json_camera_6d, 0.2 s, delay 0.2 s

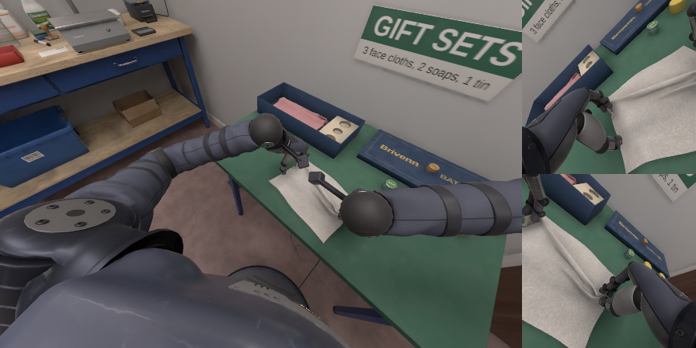R 234 110 484, 1 59 81, 74 -55 39, 1, tips 18 35 125, 26 51 126, 8 51 124, -10 43 56, -22 41 51. L 103 -26 572, 0 58 82, -78 51 -36, 56, tips 15 -11 124, 23 -82 125, 6 -82 125, -10 -40 66, -22 -40 59. Base. Camera 496, 0 -58 -81
{"right": {"position": [0.234, 0.110, 0.484], "rotation": [-0.677, -0.594, 0.435, 0.736, -0.551, 0.393], "gripper": 0.001, "thumb": [0.018, 0.035, 0.125], "index": [0.026, 0.051, 0.126], "middle": [0.008, 0.051, 0.124], "ring": [-0.010, 0.043, 0.056], "little": [-0.022, 0.041, 0.051]}, "left": {"position": [0.103, -0.026, 0.572], "rotation": [0.624, 0.638, -0.452, -0.782, 0.512, -0.356], "gripper": 0.056, "thumb": [0.015, -0.011, 0.124], "index": [0.023, -0.082, 0.125], "middle": [0.006, -0.082, 0.125], "ring": [-0.010, -0.040, 0.066], "little": [-0.022, -0.040, 0.059]}, "base": [0.000, 0.000, 0.000]}

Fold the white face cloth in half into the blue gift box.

{"right": {"position": [0.234, 0.111, 0.484], "rotation": [-0.678, -0.593, 0.435, 0.735, -0.552, 0.393], "gripper": 0.000, "thumb": [0.019, 0.068, 0.109], "index": [0.018, 0.033, 0.117], "middle": [0.005, 0.038, 0.117], "ring": [-0.010, 0.043, 0.056], "little": [-0.021, 0.041, 0.051]}, "left": {"position": [0.102, -0.018, 0.586], "rotation": [0.626, 0.639, -0.446, -0.768, 0.605, -0.212], "gripper": 0.056, "thumb": [0.015, -0.011, 0.125], "index": [0.021, -0.083, 0.125], "middle": [0.007, -0.082, 0.125], "ring": [-0.010, -0.040, 0.066], "little": [-0.022, -0.040, 0.059]}, "base": [0.000, 0.000, 0.000]}
